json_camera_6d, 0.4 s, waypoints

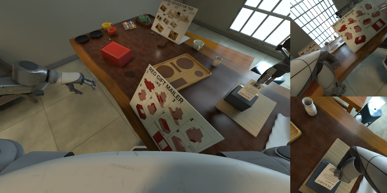R 660 -70 616, -54 76 36, 55 0 83, 0, tips 17 42 133, 19 52 134, 7 48 68, -12 47 60. L -333 -36 595, 15 47 87, -89 45 -9, 60, tips 12 -13 134, 26 -89 135, 7 -89 135, -11 -43 71. Base. Head 0 57. Camera 615, 0 -54 -84
{"right": {"position": [0.660, -0.070, 0.616], "rotation": [-0.631, -0.651, 0.422, 0.552, 0.004, 0.834], "gripper": 0.000, "thumb": [0.017, 0.042, 0.133], "index": [0.019, 0.052, 0.134], "middle": [0.007, 0.048, 0.068], "ring": [-0.012, 0.047, 0.060]}, "left": {"position": [-0.333, -0.036, 0.595], "rotation": [0.429, 0.760, -0.488, -0.891, 0.446, -0.089], "gripper": 0.060, "thumb": [0.012, -0.013, 0.134], "index": [0.026, -0.089, 0.135], "middle": [0.007, -0.089, 0.135], "ring": [-0.011, -0.043, 0.071]}, "base": [0.000, 0.000, 0.000], "head": [0.000, 0.998]}

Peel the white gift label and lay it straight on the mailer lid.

{"right": {"position": [0.654, -0.102, 0.557], "rotation": [-0.632, -0.655, 0.415, 0.572, -0.033, 0.819], "gripper": 0.000, "thumb": [0.022, 0.076, 0.116], "index": [0.025, 0.025, 0.118], "middle": [0.007, 0.048, 0.068], "ring": [-0.012, 0.047, 0.060]}, "left": {"position": [-0.333, -0.035, 0.595], "rotation": [0.429, 0.760, -0.488, -0.891, 0.446, -0.088], "gripper": 0.060, "thumb": [0.012, -0.013, 0.133], "index": [0.026, -0.089, 0.135], "middle": [0.007, -0.089, 0.135], "ring": [-0.011, -0.044, 0.070]}, "base": [0.000, 0.000, 0.000], "head": [0.002, 0.997]}
